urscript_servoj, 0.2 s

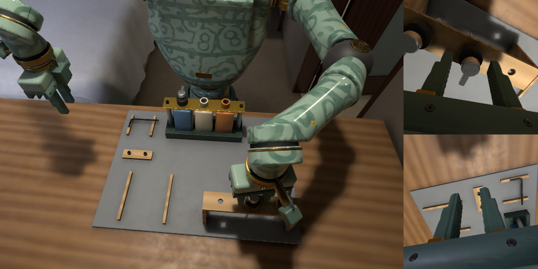R joints 130 52 -111 102 141 -108 -13, 498 -277 236, 1 -1 -100, -100 -9 -1, 25. L joints 99 23 -81 61 125 -119 -85, 628 187 161, 0 0 -100, 29 -96 -1, 46. Torso joints 268. Base. Camera 853 119 695, -57 -11 -82, -17 99 -1
servoj([2.2615, 0.8991, -1.9317, 1.7877, 2.4661, -1.8771, -0.2285]) # right
rq_move(198) # right
servoj([1.7196, 0.4039, -1.4109, 1.0686, 2.1781, -2.0833, -1.4790]) # left
rq_move(149) # left
set_torso([0.268])
set_base([0.000, 0.000, 0.0000])

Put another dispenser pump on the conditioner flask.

servoj([1.6859, 0.4036, -1.4051, 1.0694, 2.1347, -2.0495, -1.5000]) # left
